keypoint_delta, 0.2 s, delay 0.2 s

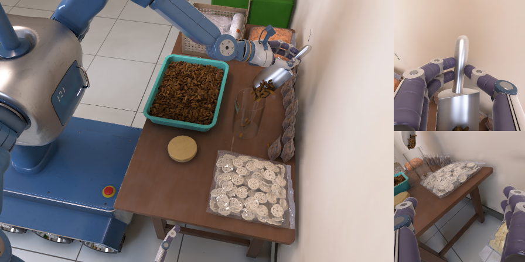R -13 838 238, 73 23 64, 59 26 -76, 126, tips 0 -75 146, 12 74 147, -12 74 147. L 285 627 743, 94 30 19, 20 -3 -98, 10, tips 0 15 145, 12 -12 146, -12 -13 146. Camera 1344, 0 80 60, 100 0 0

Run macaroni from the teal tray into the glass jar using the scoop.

R500500500500500500499500500 L483502484507473482516468463t500475487i500518492m500526485
